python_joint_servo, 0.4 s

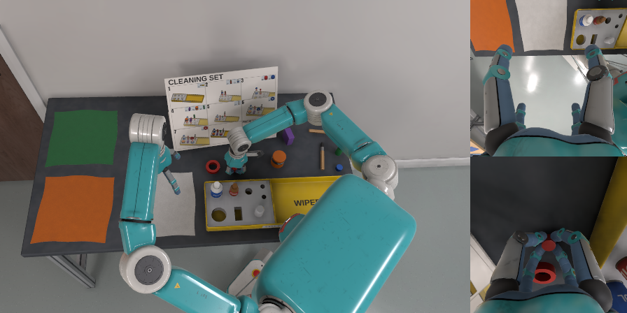R joints 72 40 -83 90 80 -74 -26, 469 -158 811, -1 0 -100, -2 100 0, 13, tips 0 -13 122, 13 0 122, 0 14 121, -14 0 122. L joints 112 48 -71 71 -69 110 -37, 491 174 1222, 0 0 -100, 0 -100 0, 126, tips 0 73 123, 73 0 123, 0 -73 123, -73 0 123. Torso joints 441. Base. Camera 87 436 2167, 27 -41 -87, -75 -66 8
right.servo_j([1.264, 0.703, -1.445, 1.574, 1.394, -1.295, -0.454])
right.gripper.move(0.013)
right.move_thumb(0.000, -0.013, 0.122)
right.move_index(0.013, 0.000, 0.122)
right.move_middle(0.000, 0.014, 0.121)
right.move_ring(-0.014, 0.000, 0.122)
left.servo_j([1.950, 0.835, -1.231, 1.248, -1.196, 1.923, -0.651])
left.gripper.move(0.126)
left.move_thumb(0.000, 0.073, 0.123)
left.move_index(0.073, 0.000, 0.123)
left.move_middle(0.000, -0.073, 0.123)
left.move_ring(-0.073, 0.000, 0.123)
torso.move(0.441)
base.move(0.000, 0.000, 0.000)

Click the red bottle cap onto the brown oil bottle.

right.servo_j([1.304, 0.734, -1.414, 1.617, 1.432, -1.342, -0.444])
right.gripper.move(0.000)
right.move_thumb(0.000, 0.018, 0.097)
right.move_index(-0.026, 0.000, 0.082)
right.move_middle(0.000, -0.026, 0.083)
right.move_ring(0.026, 0.000, 0.082)
